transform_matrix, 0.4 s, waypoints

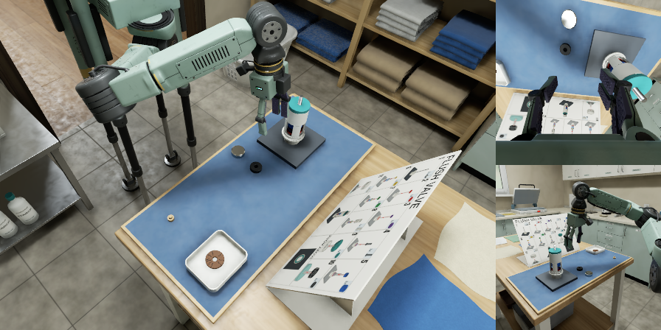R 660 75 185, 16 5 -99, -28 96 0, 72. Base. Camera 1074 -384 804, -44 41 -80, 64 77 5
matrix: -0.947 -0.278 0.162 0.660 -0.273 0.961 0.051 0.075 -0.170 0.004 -0.985 0.185; gripper: 0.072
base: 0.000 0.000 0.000

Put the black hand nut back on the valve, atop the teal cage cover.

matrix: -0.986 -0.168 0.003 0.661 -0.168 0.986 -0.002 0.034 -0.003 -0.003 -1.000 0.065
